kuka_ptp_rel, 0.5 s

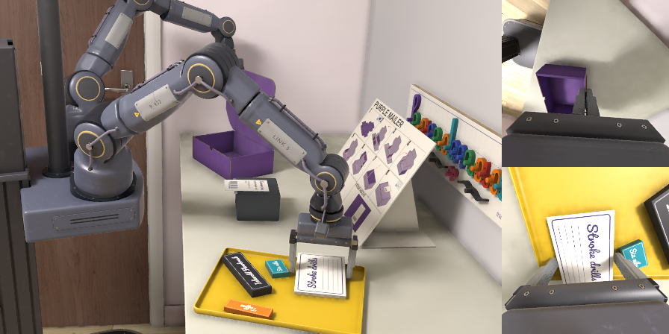R joints 40 44 -7 69 -6 54 -102, 449 -567 874, 4 6 -100, -87 49 0, 110. L joints 12 35 2 70 -6 72 -89, 556 304 1038, 4 -26 -97, 98 20 -1, 2. Torso joints 551. Base. Camera -141 -1544 1518, 37 86 -35, 93 -38 4

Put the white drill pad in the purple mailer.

R: PTP_REL {A1 0.05, A2 0.08, A3 -0.01, A4 -0.13, A5 0.00, A6 0.16, A7 -0.04}
R: GRIP(104.0)
L: GRIP(2.9)
